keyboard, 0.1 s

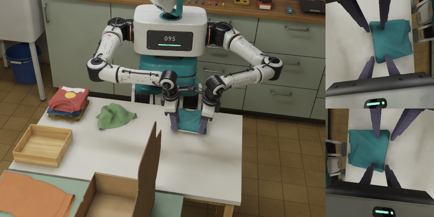R 97 1145 1456, 17 97 17, -14 19 -97, 40. L 208 1145 1436, -11 97 21, 17 -19 97, 40. Base. Camera 1184, 2 59 81, 100 -3 0

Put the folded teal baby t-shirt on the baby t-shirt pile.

R> f2 L> f2
